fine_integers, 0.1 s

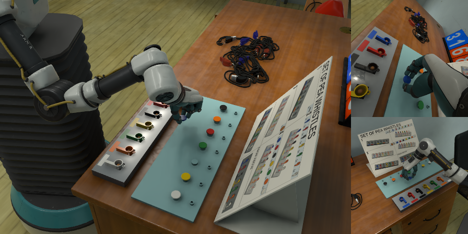R 545 -245 62, 3 4 -100, 52 85 5, 18, tips 15 30 124, 23 63 125, 6 63 125, -10 41 61, -21 40 55. Camera 570 -971 701, -5 75 -66, 100 7 0
54549,-24450,6222,8521,30027,750,1842,1471,2988,12407,2348,6344,12521,586,6316,12468,-1025,4102,6090,-2132,4012,5532

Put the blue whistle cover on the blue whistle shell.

52812,-18711,6253,7632,30379,796,394,1490,3315,12336,2310,6100,12463,587,6160,12412,-1045,4123,6071,-2088,4014,5531
